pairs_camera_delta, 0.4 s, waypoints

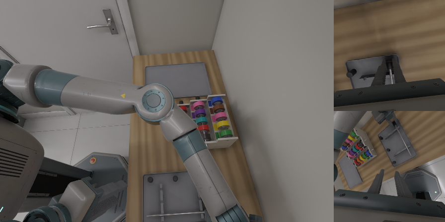R -131 217 427, 32 17 93, -50 87 1, 36. L 176 384 615, 10 47 88, 6 88 -48, 20. Base. Camera 1556, -3 -48 -88

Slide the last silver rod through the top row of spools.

R: position x=+0 y=+0 z=+0 | L: position x=+1 y=-49 z=-41 rotation rx=-0.2 ry=+0.3 rz=-0.8 grip=-20 | base forward=+0 left=+0 turn_left=+0.0
